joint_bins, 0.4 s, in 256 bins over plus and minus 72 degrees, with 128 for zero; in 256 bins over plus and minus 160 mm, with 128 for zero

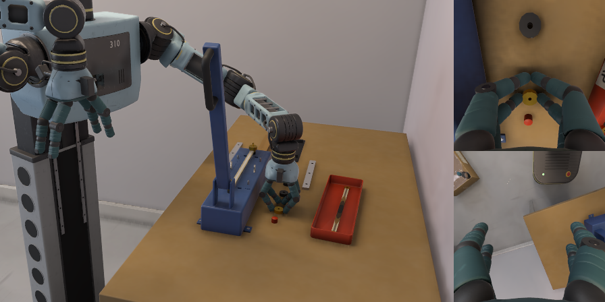R joints -3 119 24 132 -55 84 137, 329 -262 304, 0 0 -100, 0 100 0, 112, tips 19 -66 131, 19 66 131, -19 66 131, -19 -66 131. L joints 50 35 -59 81 -124 93 57, 515 225 17, -3 6 -100, 94 34 0, 0, tips 19 9 128, 19 -6 127, -19 -17 131, -19 19 131. Torso joints 708. Base. Camera 1034 -813 640, -51 77 -38, 82 57 3

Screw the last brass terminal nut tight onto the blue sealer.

128 128 128 128 128 128 128 255 128 128 128 128 128 128 128 128 128 128 128 128 134 131 131 136 133 139 132 0 128 128 128 128 128 128 128 128 128 128 128 128 128 128 128 128
